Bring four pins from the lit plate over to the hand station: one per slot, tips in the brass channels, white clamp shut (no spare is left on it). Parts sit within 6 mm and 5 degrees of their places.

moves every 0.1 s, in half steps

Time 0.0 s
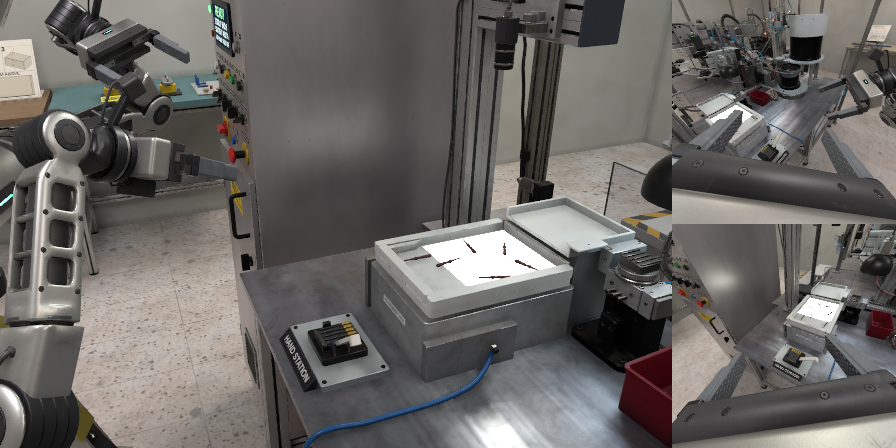C525 R451569444554544572583485446110e419602360 L427544494581532451443526422110e394576571

hold
R492496487500504502500 L513502504498490502500
R480492465499510504500 L532502511497476507500
R471486446499516506500 L551504516498462511500
R465484435499520508500 L564506520494450513500e522454474
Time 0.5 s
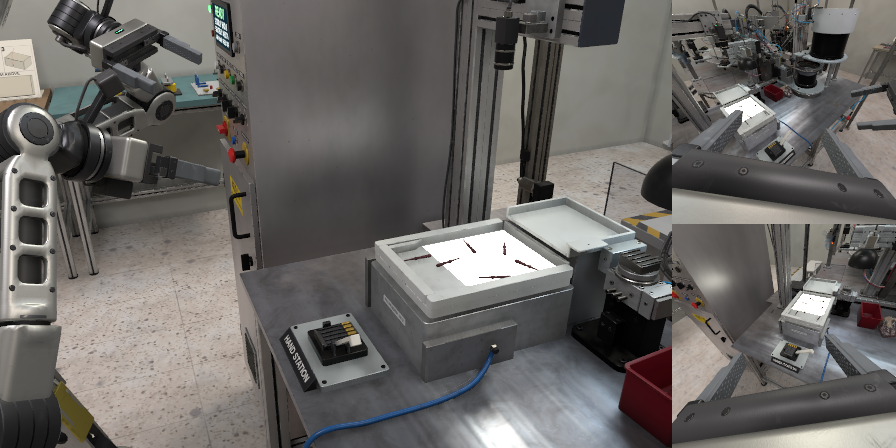C525 R446566435559546567578487439110e417599356 L435544496588536468459521411110e397572568

R460482428500522510500 L573508523492444513500e511442478
R457480424500524512500 L573506525492444513500e504436477
R455480420500524512500e456458444 L573506525490444512500e504436473
R455480420500524512500e438454433 L575508526487444510500e505438467
R460480426502522510500e426454433 L575508526487444510500e506438461
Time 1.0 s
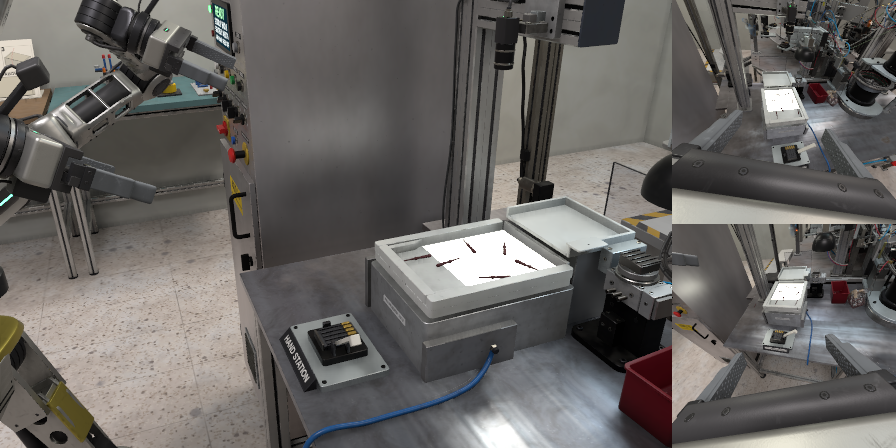C525 R436562416567552554565494425110e406589342 L454546502589545507503510401110e400556561

R465484437502518510500e435466450 L575508526485444508500e507438454
R471488448501516508500 L567506524487448506500e510448452
R477490459501512506500e462484476 L556504519488458504500e511460456
R483492470501508506500e462486478 L541504514492470501500e507472466
R488494478501506504500e467486483 L526502508494482501500e503482479
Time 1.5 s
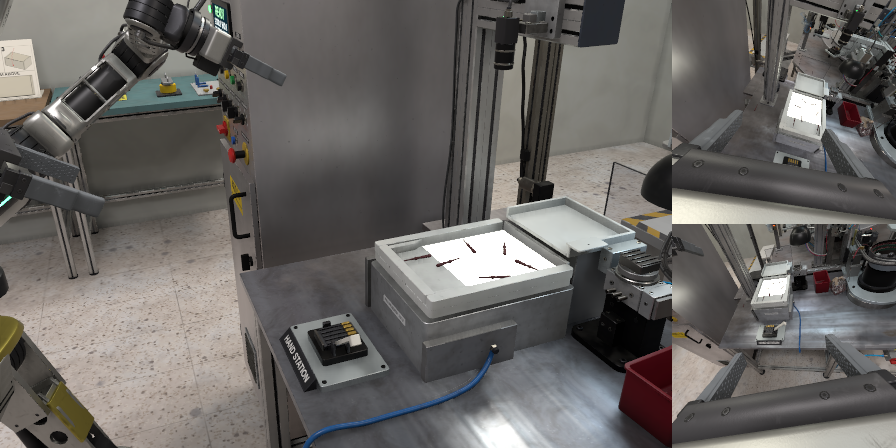C525 R428558402570556545554500416110e392583332 L470548508576552539545501411110e402544550

R494496487e478492489 L513500504496492501500e502490489
R497498496500502500500 Le499496496
hold
hold
hold
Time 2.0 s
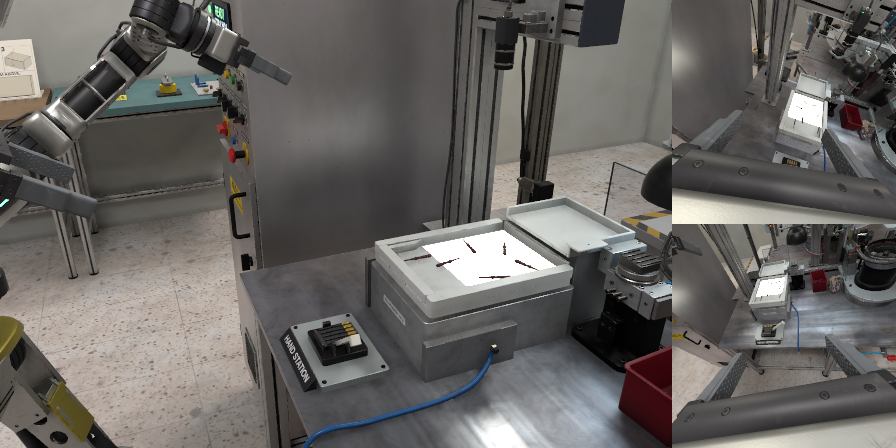C525 R428558401570556544553500415110e390582331 L471548508575553540547500412110e402542549

B503500505
B510500518
B520501535
L505504503 B528501550
R505502503 B534502561
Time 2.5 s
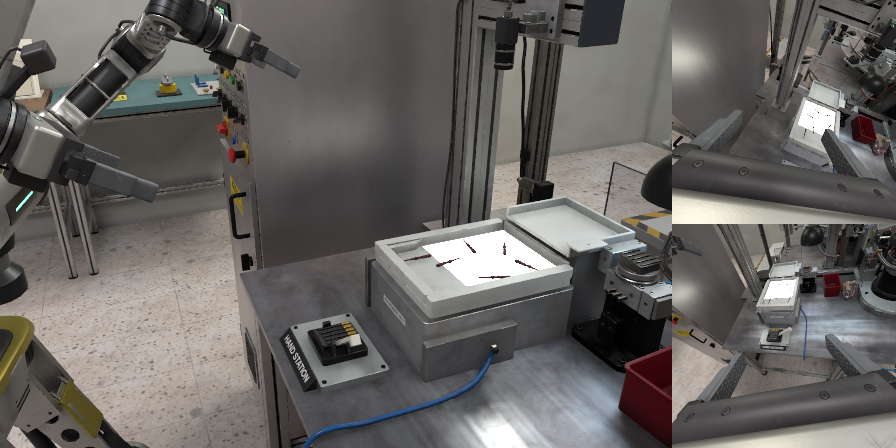C525 R442558412565556552563500422110e409582336 L473548524570553548557500418110e400542554

L500502502500498500500 B537502566
R500500502 L498500502 B537502565
B533502558
B526501548
L498498498 B518501533
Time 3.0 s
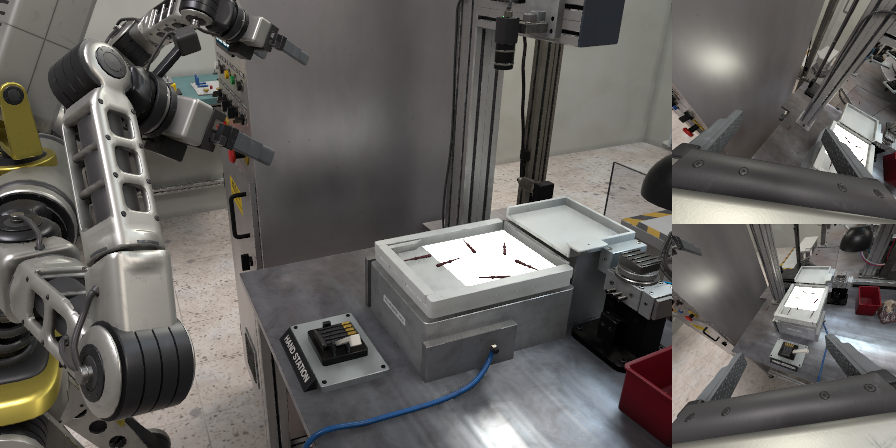C525 R466558438552556565578500437110e451582357 L472548553557553563574500433110e394542567

R497498496 B508500515
L501498494 B504500497
L499498494 B506500481
B513500466
R504502499 L504502501500502500500 B519499453
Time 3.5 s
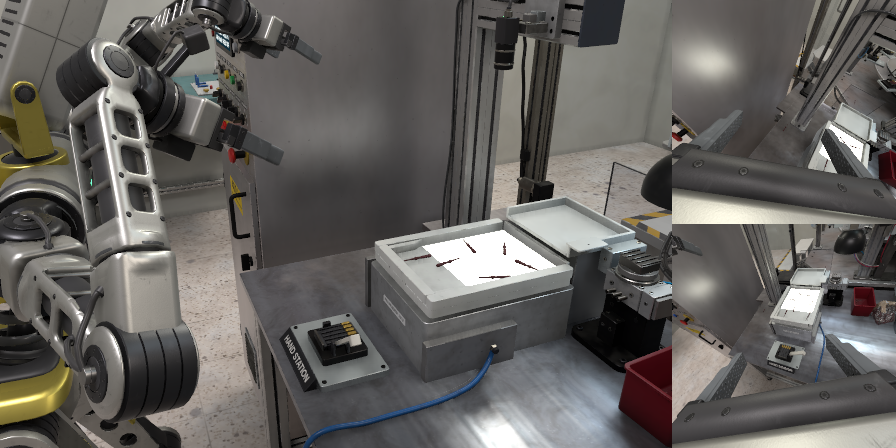C525 R469558434556556562574500433110e453582357 L482548549561553559570500428110e402542568

L504502499 B524499442
B527498434
R500500498 L502500498 B528498430
B528498429
B527499431
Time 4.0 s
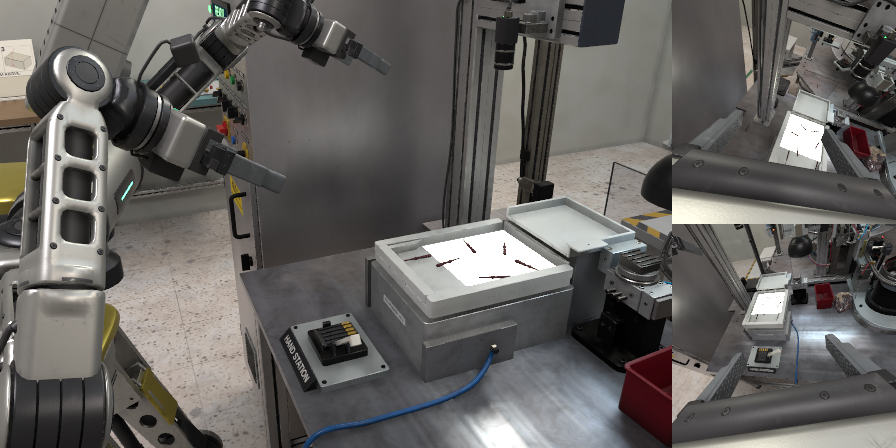C525 R474558413569556546555500416110e439583343 L516548521574553541549500413110e441542561

B525499436
B522499445
B518499457
B512499471
R498500502 L499500504500500500500 B505500486
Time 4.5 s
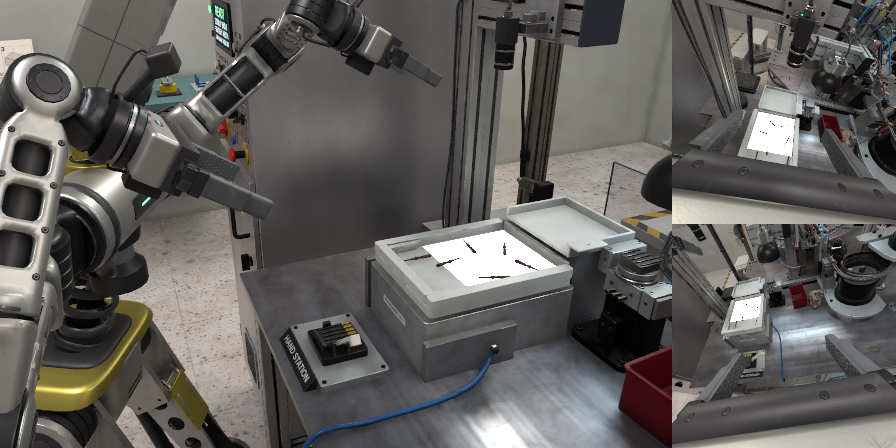C525 R474558399576556533540500408110e426583335 L533548498580553528534500406110e470542549

R499500504
hold
hold
R502500498
L500500500
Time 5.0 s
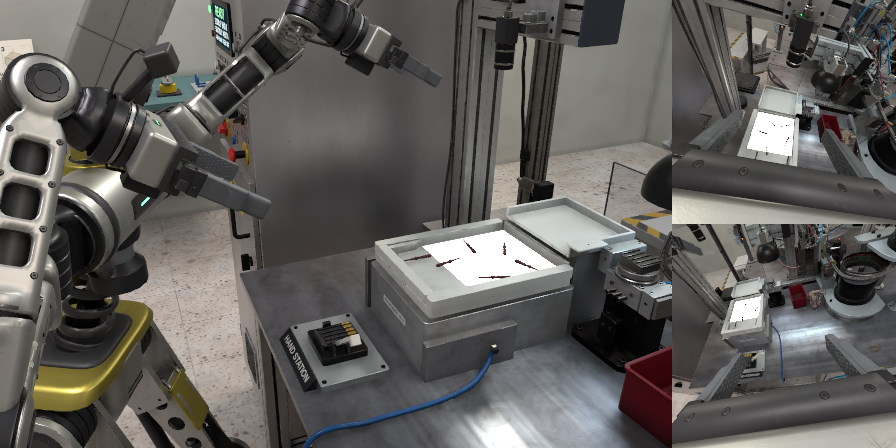C525 R474558399576556533540500408110e426582335 L533548499580553528534500406110e470542549

hold
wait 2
R500502500 L500502500
R500508500e500508500 L500508500e500508500
R500518500e500520500 L500520500e500520500
R500532500e502532500 L500532500e500532500
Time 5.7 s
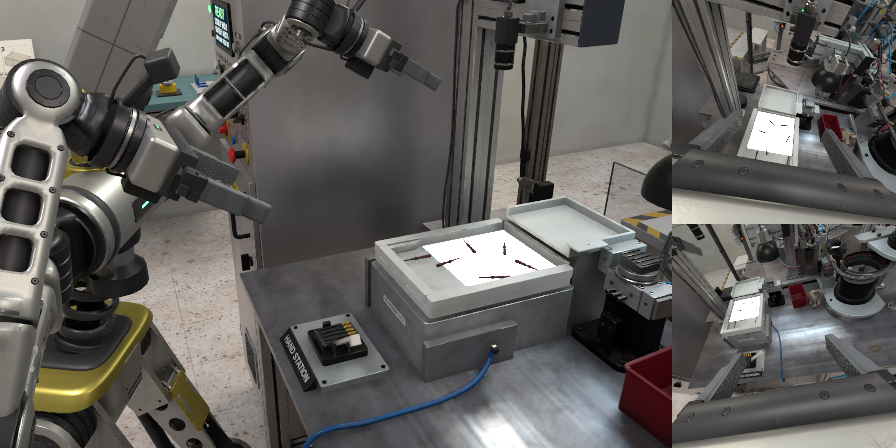C525 R474559399576556533540500408110e426584335 L533549499580553528534500406110e470544549

R500542500e498540500 L500540500e500540500
R500550500e491548497 L500548500e500546502
R500552500e491548497 L500552500e502546502
R500546500e496544499 L500546500e502542502
R500538500e498538500 L500538500e500538500
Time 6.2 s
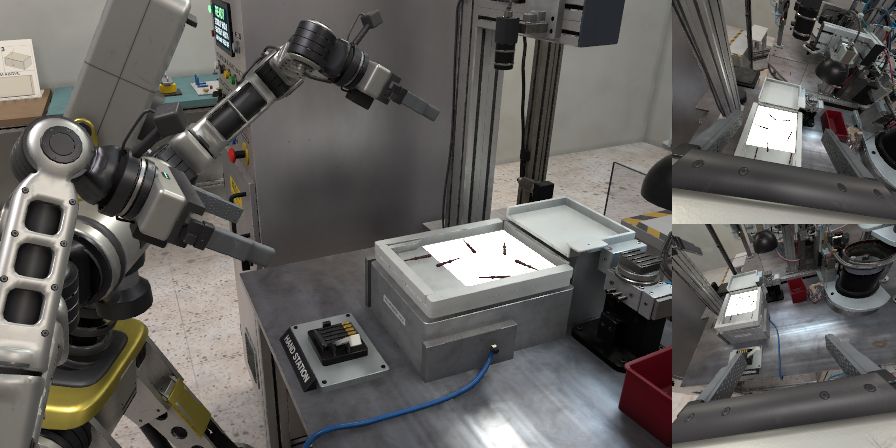C525 R474571399576556533540500408110e425597335 L533562499580553528533500406110e470556549

R500538500e500538500 L500538500e500538500
R500538498e500538500 L500538500e500538500
R500536500e502536500 L500536500e500538500
R500538500e500538500 L500538500e500538500
R500538500e500538500 L500538500e500538500
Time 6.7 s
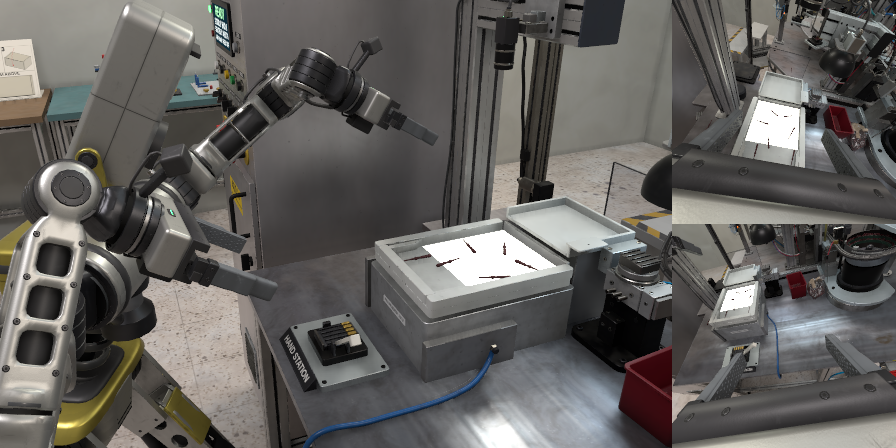C525 R474583399576556533540500408110e424607335 L533573499580553528534500406110e470567549

R500538500e500538500 L500540500e500538500
R500536500e502536502 L500536500e500538500
R500536500e502536502 L500536500e500538498
R500540500e500540500 L500540500e500540500
R500540500e500540500 L500540500e500540500
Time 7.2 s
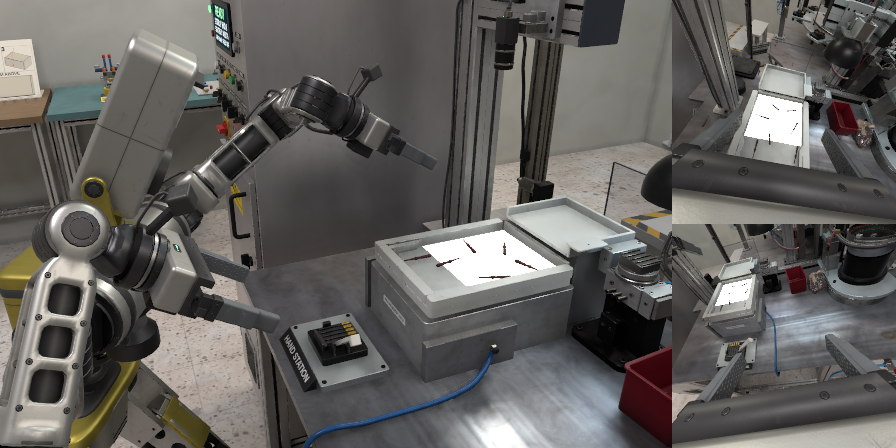C525 R474592399576556533540500408110e425617335 L533582499580553528534500406110e470577549

R500538500e500540500 L500538500e500538500
R500536500e502538500 L500536500e500538500
R500530500e509534503 L500530500e498534498
R500518500e513524504 L500518500e497526496
L500506500
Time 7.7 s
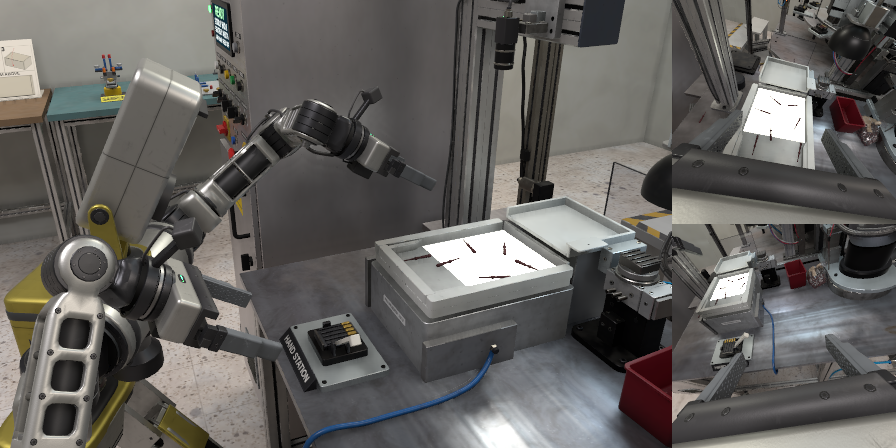C525 R474602399576556533540500408110e426626335 L533592499580553528534500406110e470587549

R500502500
hold
hold
hold
L528512520498488502460
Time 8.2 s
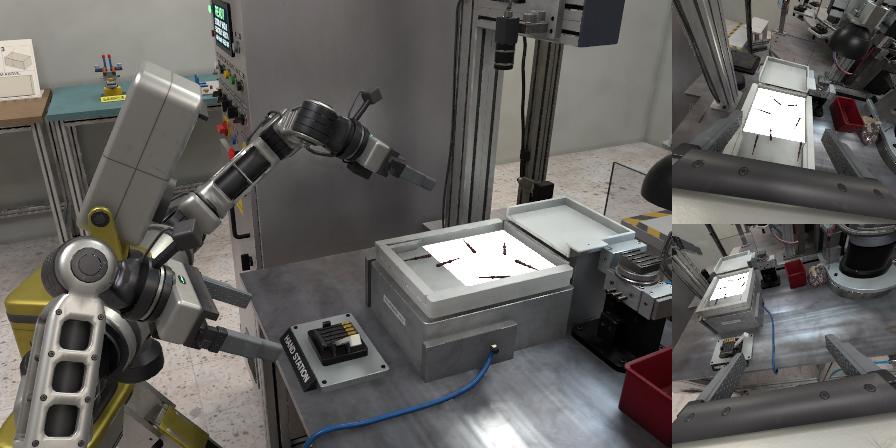C525 R474602399576556533540500408110e426627335 L533592499580553528534500406110e470587549

L553528540499474504460
L567560550497458509460e520508472
L567586550495446509460e527508455
L565598548493438509460e533512440
L563596549491438508487e540526433
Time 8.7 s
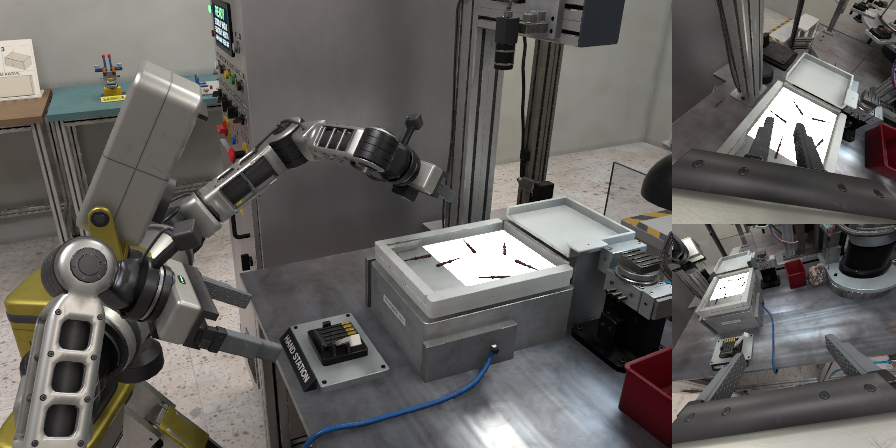C525 R474602399576556533540500408110e426627335 L549609511558560555569501427029e477589539

L556576546493446505500
L553560542492456503500
L553550538492462503500
L546556533494468503500
L536566524496472501500
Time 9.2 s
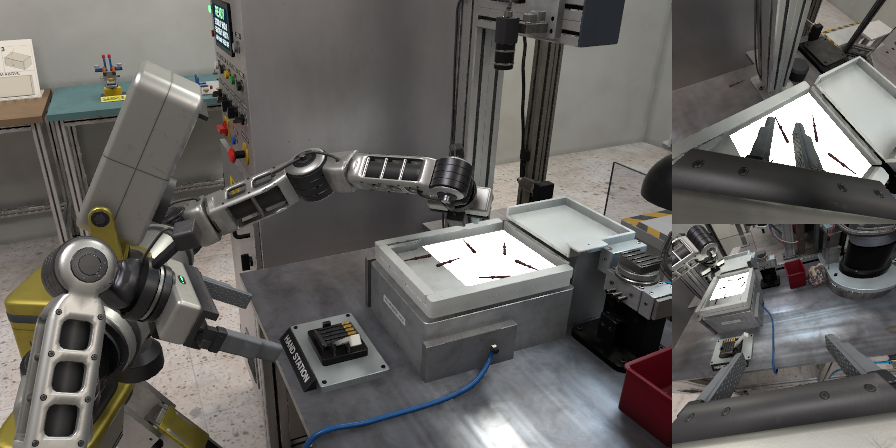C525 R474602399576556533540500408110e426627335 L564626523529566569592500462026e486601520

L523556515498484500500
L509538505500494500500
L502518502
hold
hold
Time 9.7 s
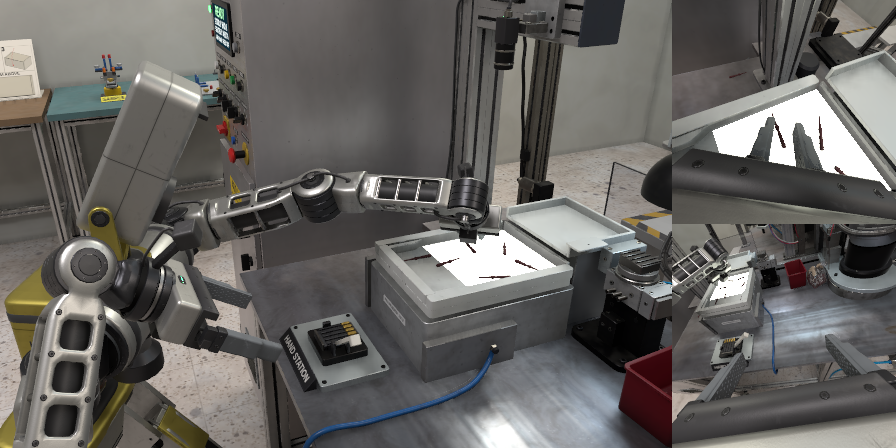C525 R474602399576556533540500408110e426627335 L566635525523567571595500469026e488608515

hold
L500518500498502500500
L502532500
L502532500
L500520498
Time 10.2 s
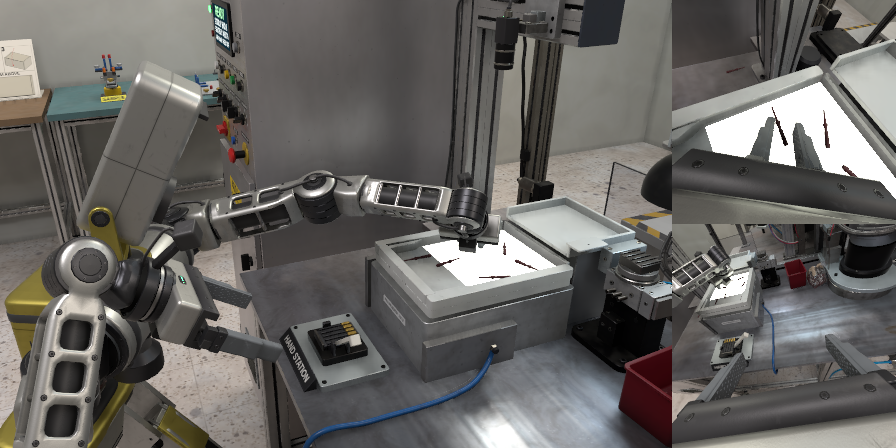C525 R474602399576556533540500408110e426627335 L567641525524567570595500468026e489609517

L500510500
hold
hold
hold
L500500500500500500474
hold
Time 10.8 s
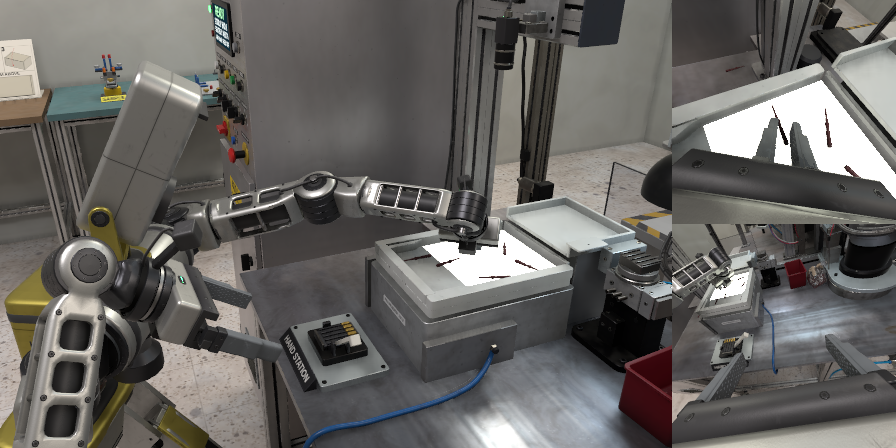C525 R474602399576556533540500408110e426627335 L567642525524567570595500468006e489610517

hold
hold
L500494500
L500482500
L500470500
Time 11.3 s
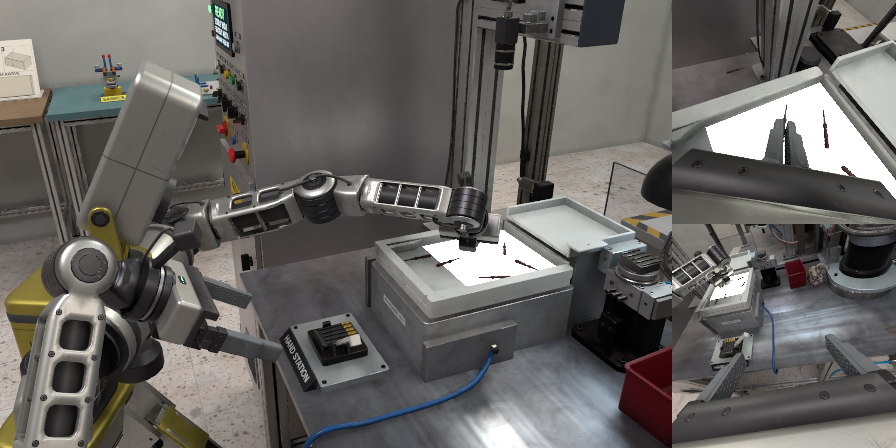C525 R474602399576556533540500408110e426627335 L567639525524567570595500468005e489609517

L500460500
L500466500
L498484500
hold
L500500500
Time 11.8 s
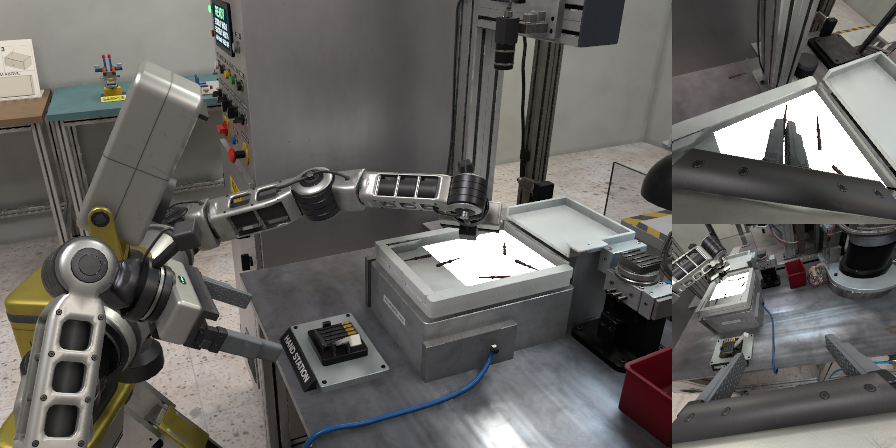C525 R474602399576556533540500408110e426627335 L567634525524567570595500468005e488607515

hold
hold
L478486489498504500500
L456474477498510500500
L436472470498516500500
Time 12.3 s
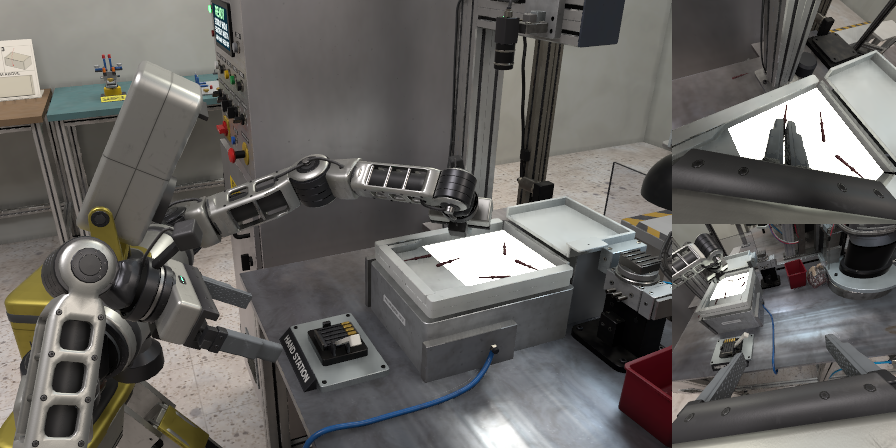C525 R474602399576556533540500408110e426627335 L560630521528568568593500463005e487603522

L425484466496518503500e471456574
L417488463496520503500e465446560
L404488455496526503500e451432550
L390492447494532503500e440424542
L382496444495536505500e444438540
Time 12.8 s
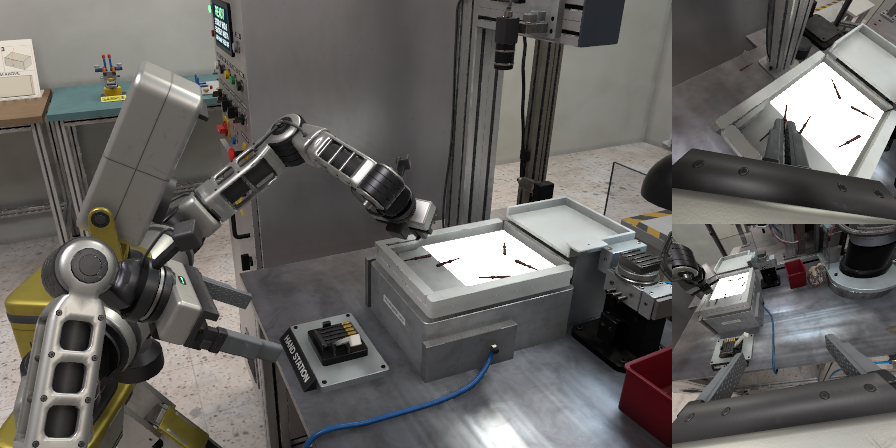C525 R474602399576556533540500408110e426627335 L538627511541569559583499444005e475587538

L379500443495538507500e446446531
L379506443495538507500e451456524
L379514443495538507500e462472518
L386534446495538507500e480486511
L394556448497538507500
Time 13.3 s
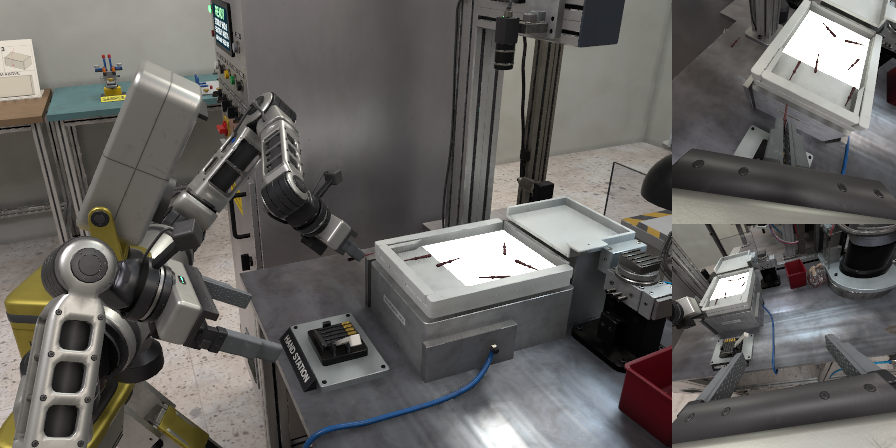C525 R474602399576556533540500408110e426627335 L506630495556573539557499418005e464577544

L421586460497536507500
L447610474497532507500
L471610484497526507500
L484592490499518504500
L491562495498510502500
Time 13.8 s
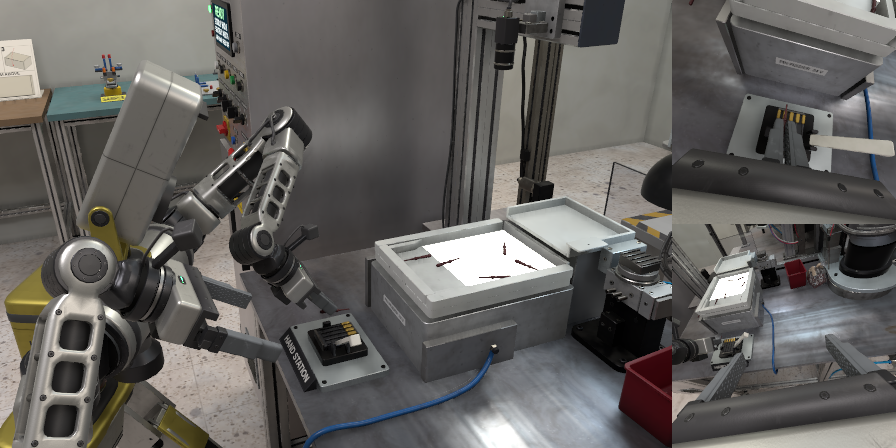C525 R474602399576556533540500408110e426627335 L493657489561576522533500406005e472584541

L496536499
L498516500
hold
L500500500
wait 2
L498510500502500500500
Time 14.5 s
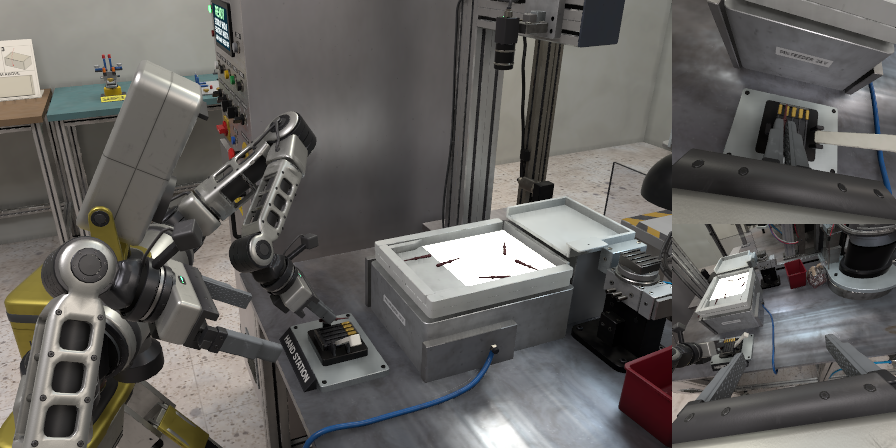C525 R474602399576556533540500408110e426627335 L493661489561577521533499405005e474586540

L496520503
L498520502
L500514502
hold
hold
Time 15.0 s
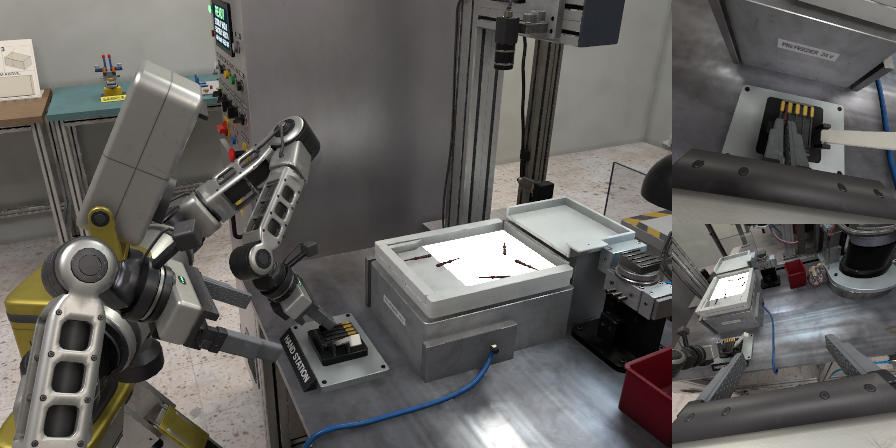C525 R474602399576556533540500408110e426627335 L493664489561576521533500405005e476588539

hold
L500500500500500500518
hold
hold
hold
L500490502
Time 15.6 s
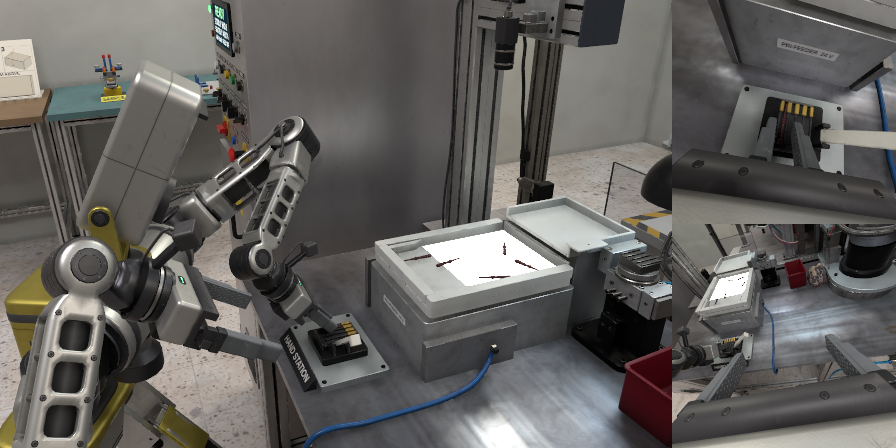C525 R474602399576556533540500408110e426627335 L493664489561576521532500405022e476588538

L500468502
L507436503502498498500
L517400503501496496500
L530378509503494493500
L547378515505492491500
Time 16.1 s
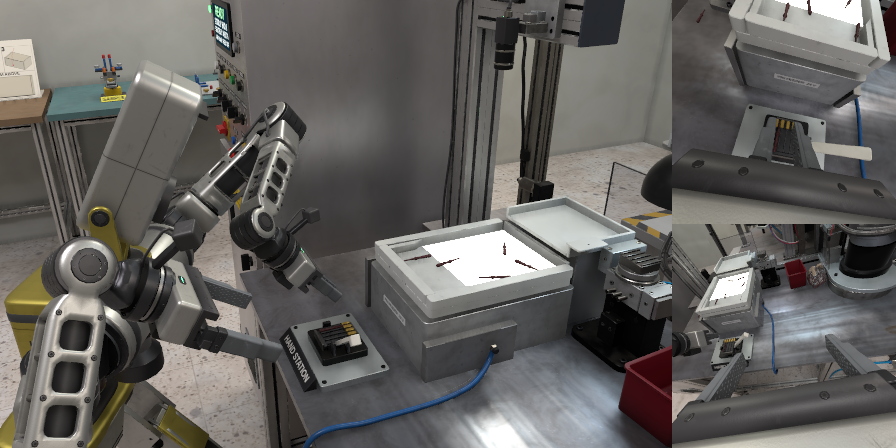C525 R474602399576556533540500408110e426627335 L496644490563574524535500406023e468581546

L571396523504490489500e467482524
L597426533504490489500e483496519
L616454540504490489500
L626478542504490489500
L629496544506490489500
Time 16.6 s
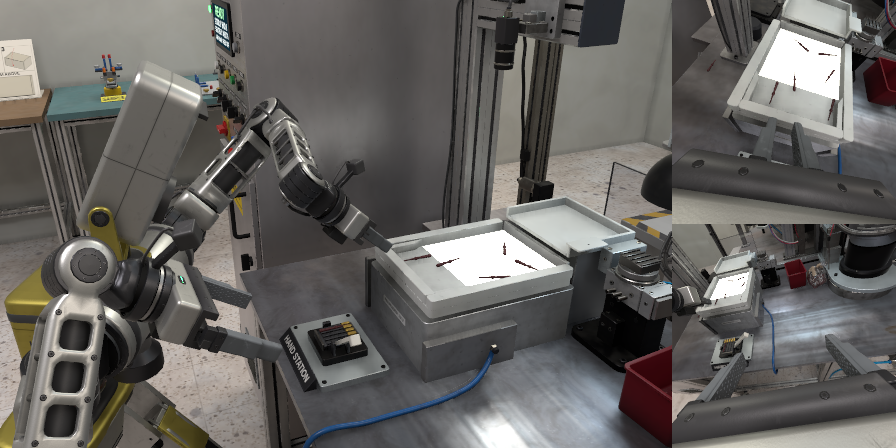C525 R474602399576556533540500408110e426627335 L522626499566568532544500410023e465582550

L629510544506490489500e528524487
L618522540504492489500e530524485
L592534530503496491500e528528487
L562540520503498495500
L532534509
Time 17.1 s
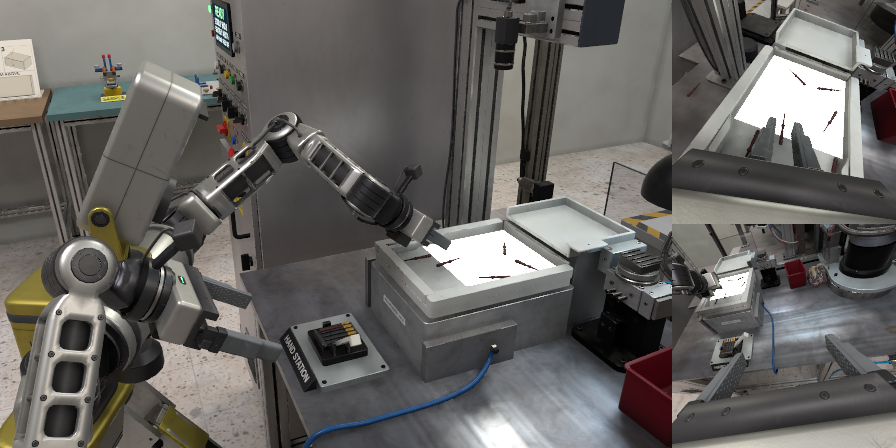C525 R474602399576556533540500408110e426627335 L549632509568562539549501413023e473589547

L511522502500500498500
L502510500
hold
hold
L502520498
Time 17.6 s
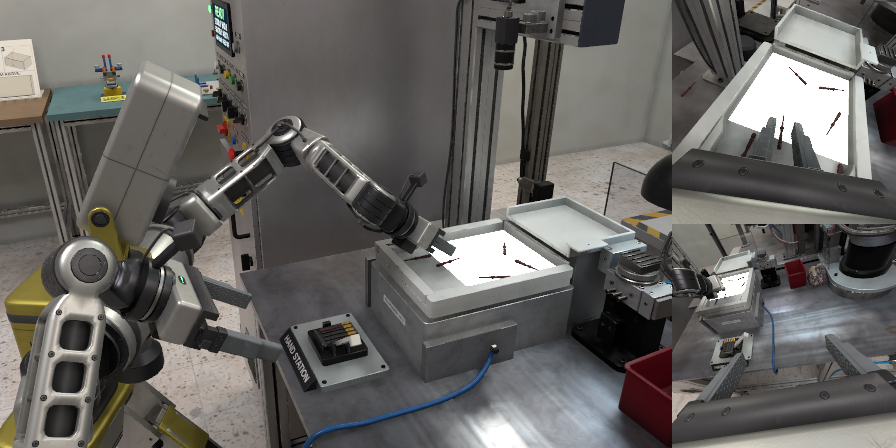C525 R474602399576556533540500408110e426627335 L551635509568562539550500413023e473590547

L502536498500498498500
L502536498
L500522500
hold
L500504500
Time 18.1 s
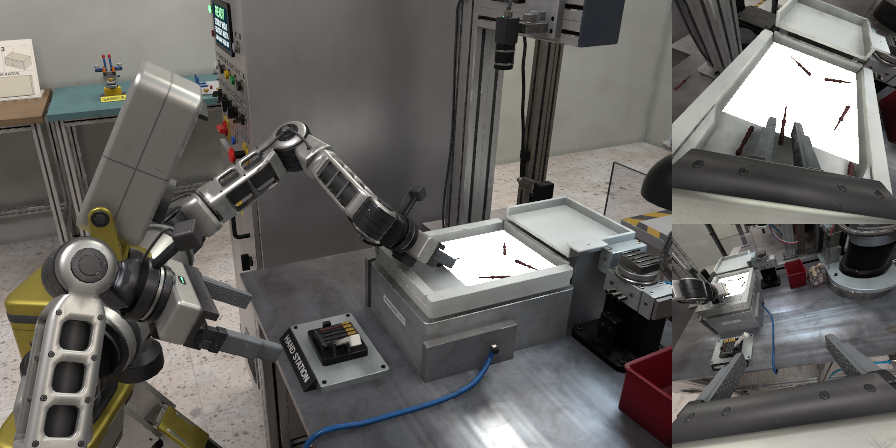C525 R474602399576556533540500408110e426627335 L551641509568561540550500414023e475593546

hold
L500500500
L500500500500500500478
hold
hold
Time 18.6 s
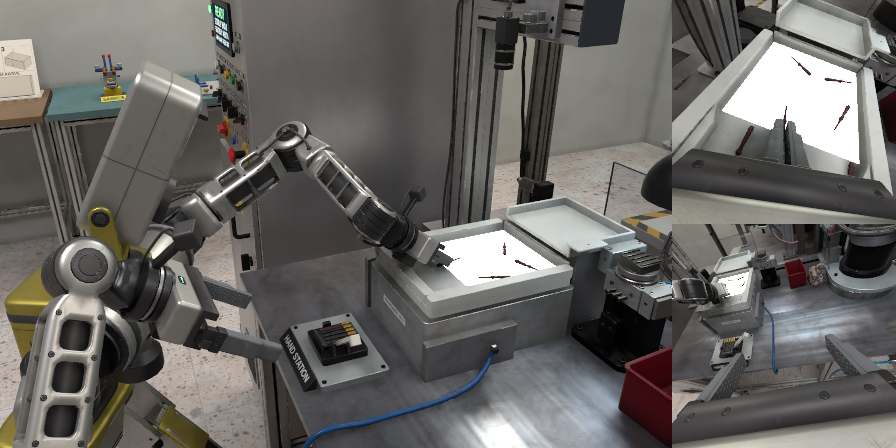C525 R474602399576556533540500408110e426627335 L551642509569561540550500414005e475593546

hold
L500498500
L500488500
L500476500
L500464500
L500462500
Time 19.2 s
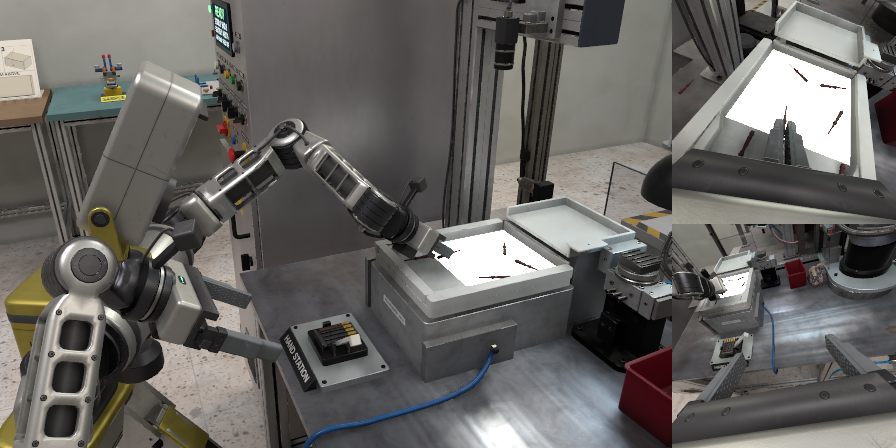C525 R474602399576556533540500408110e426627335 L551637509568561540550500414005e474591546

L500474500
L500490500
hold
hold
L476484492500502502500e490484500
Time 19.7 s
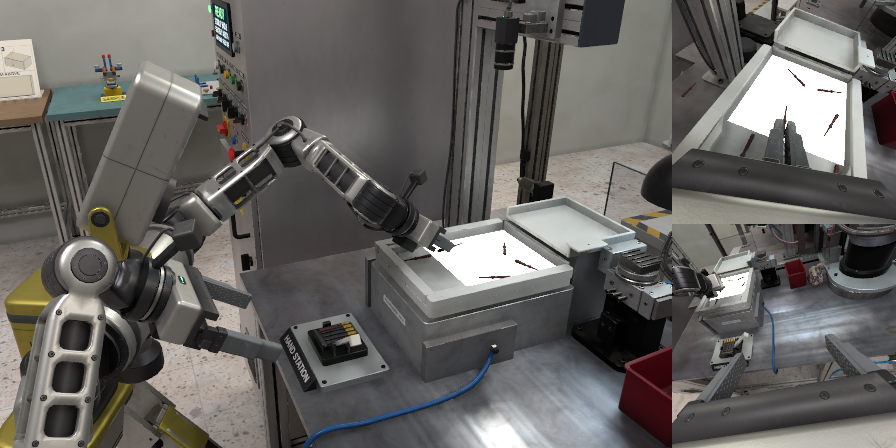C525 R474602399576556533540500408110e426627335 L550633508568561540550500414005e474590546

L448470480501504504500e478472504
L418468469499506504500e473470508
L396480460497506505500e473472510
L385488456497508507500e475472506
L381496455497508509500e478474500
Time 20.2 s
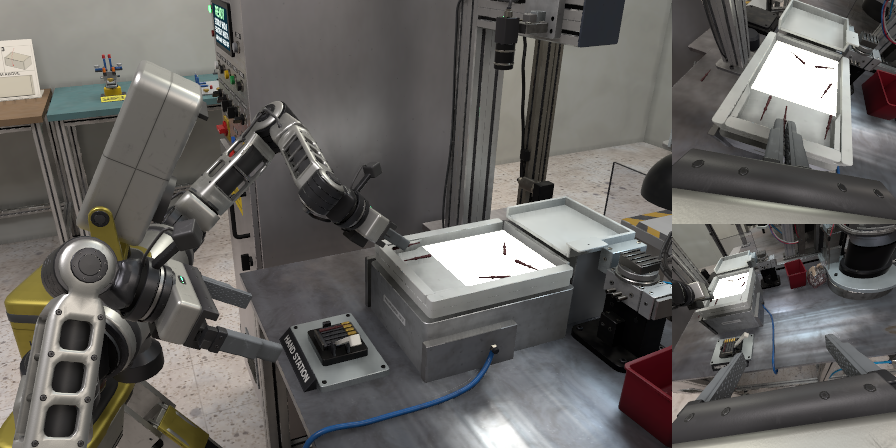C525 R474602399576556533540500408110e426627335 L525627499568565534544500410005e467583548

L381506455495508509500e483476493
L385520456497508509500e489478484
L396548460497508509500e502488475
L412576468497508509500e515498469
L437602476497510509500e533514466
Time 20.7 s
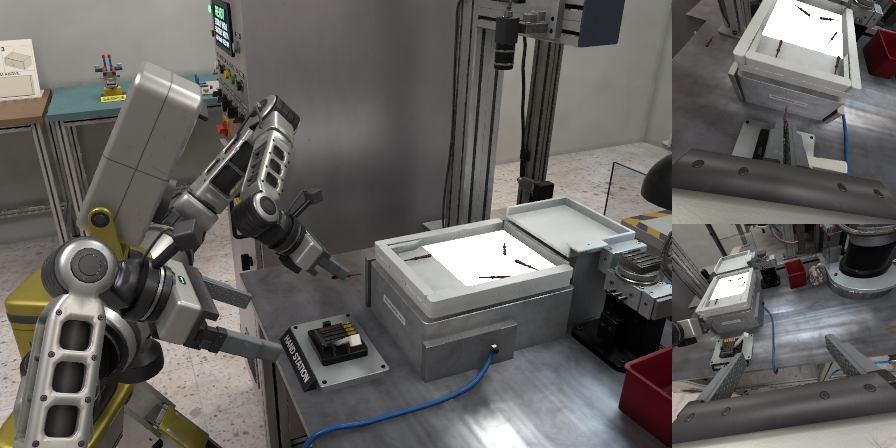C525 R474602399576556533540500408110e426627335 L498639488567570527537500407005e466578543

L461614484497508509500e545528462
L478604491497506507500e543534467
L487584496499504504500e536534472
L493560497e527524479
L498540498
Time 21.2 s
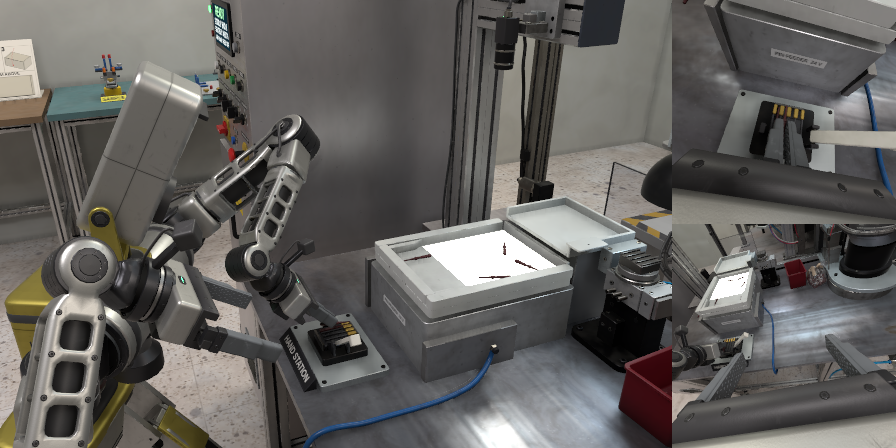C525 R474602399576556533540500408110e426627335 L494662487565573523533501406005e476586534

L500522500
L500512500
L500504500
hold
hold
L500500500500500500518
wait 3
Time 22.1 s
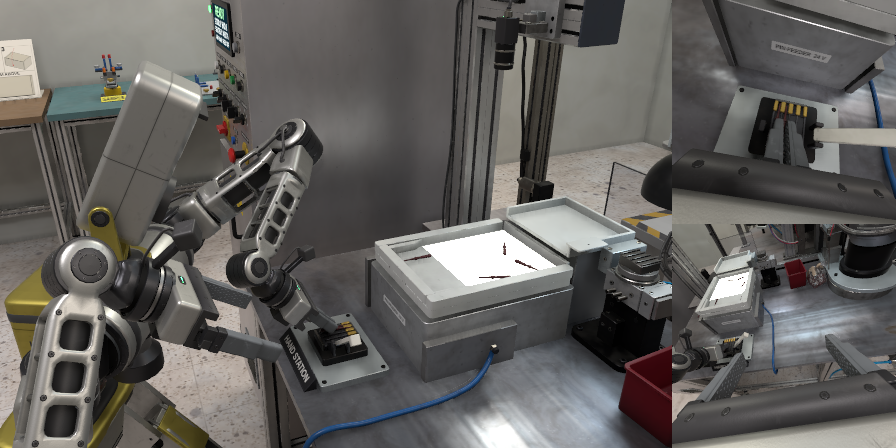C525 R474602399576556533540500408110e426627335 L493664487565573523533501406005e478588533

hold
hold
L500488500
L502468500
L509436503500506500500
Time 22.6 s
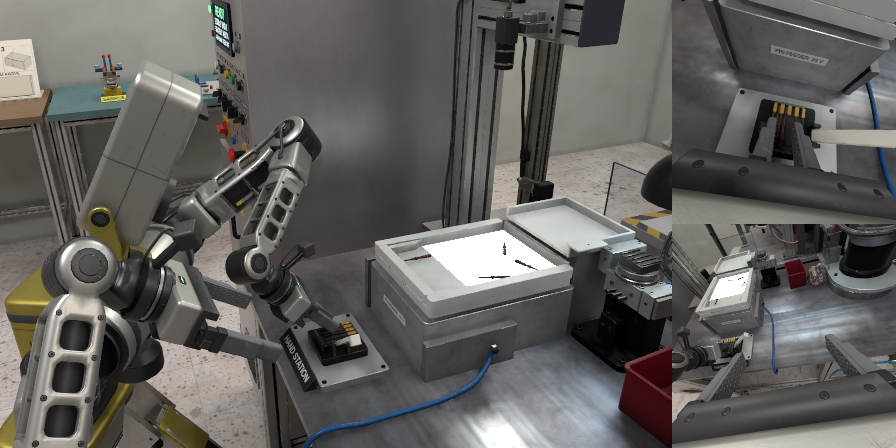C525 R474602399576556533540500408110e426627335 L494661487565573523533501406023e476586534

L517404503500516498500
L529386505501522494500e440470579
L544386509501526494500e442486580
L569404513501530494500e456512580
L596432519501532492500e475534571
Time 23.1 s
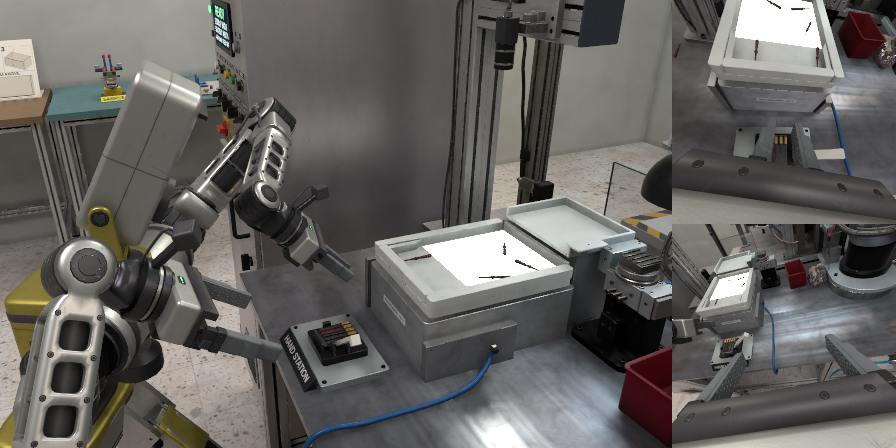C525 R474602399576556533540500408110e426627335 L504634489571570509513500401023e463582555

L613456522501532492500e488546561
L619472523501534492500e494550550
L623484522500536490500e500550538
L623492522498536490500e506548527
L623498522498536490500e513542516
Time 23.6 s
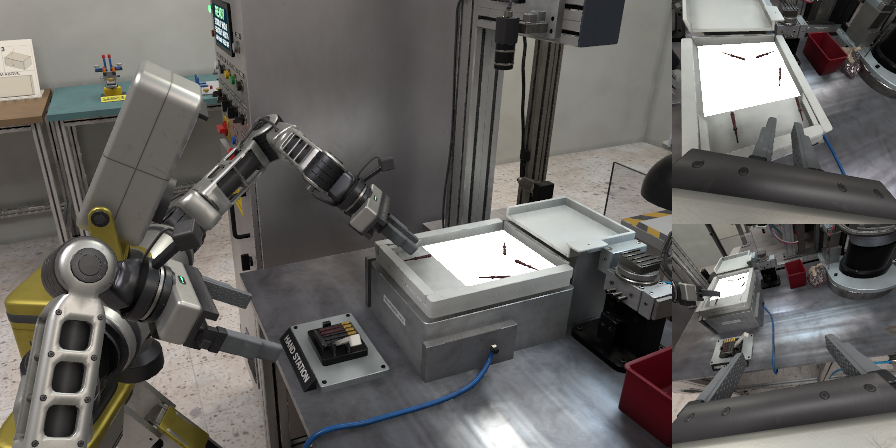C525 R474602399576556533540500408110e426627335 L536626495575565485481500402023e461595567

L621504523498534490500e521538503
L621506521497534492500e529534491
L621508521497532492500
L619512519497528492500
L610518517497526494500
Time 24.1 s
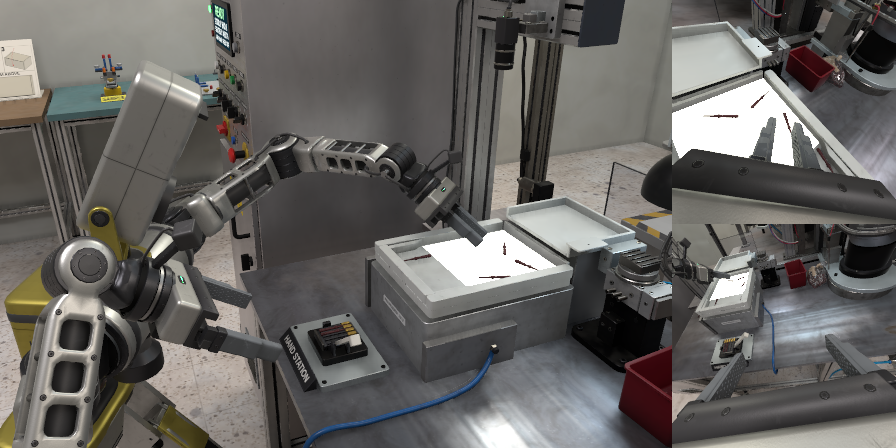C525 R474602399576556533540500408110e426627335 L569627501571559462453500412023e471605563

L602522514497522494500
L585528512497516496500
L564534508498512498500
L536532500
L516526497
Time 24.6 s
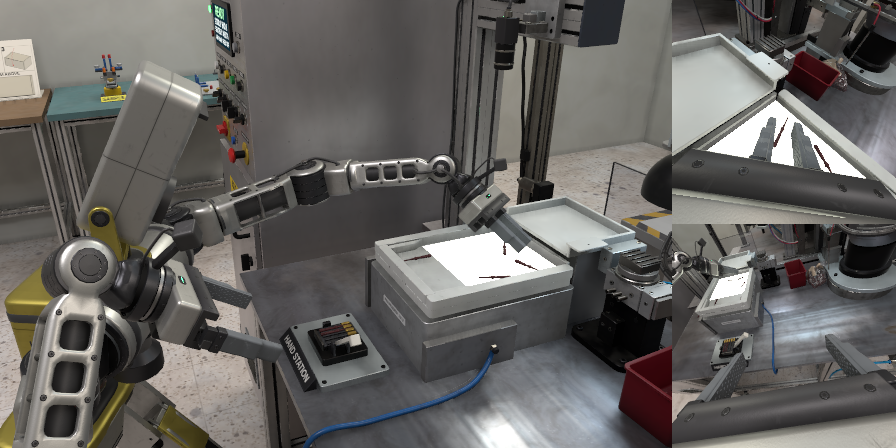C525 R474602399576556533540500408110e426627335 L588634505566557451441499419023e483615549

L504512497500500498500
hold
hold
L502516498
L504532497
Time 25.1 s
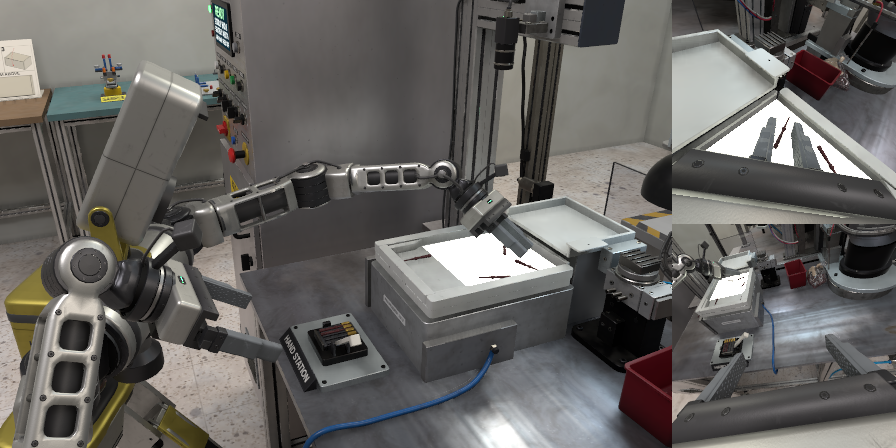C525 R474602399576556533540500408110e426627335 L589636505567556451441500419023e483616549

L502532498
L500522498
hold
hold
L500500500
hold
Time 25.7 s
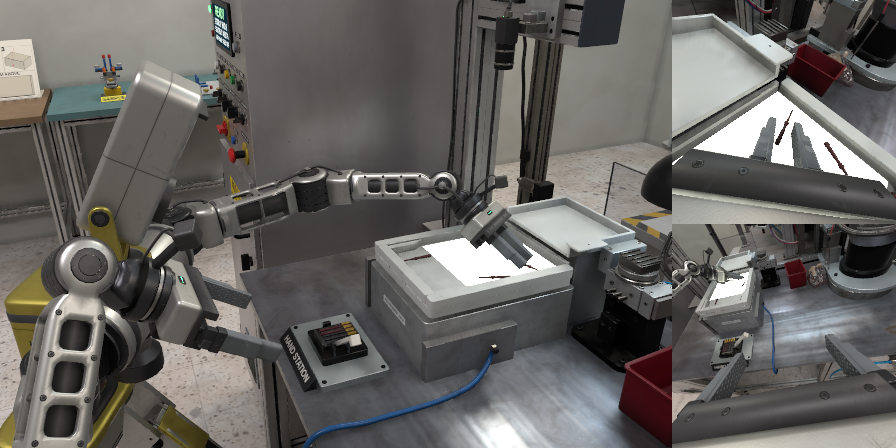C525 R474602399576556533540500408110e426627335 L589641504567556451441500419023e483619549

L500500500500502500478
hold
hold
hold
L500498500
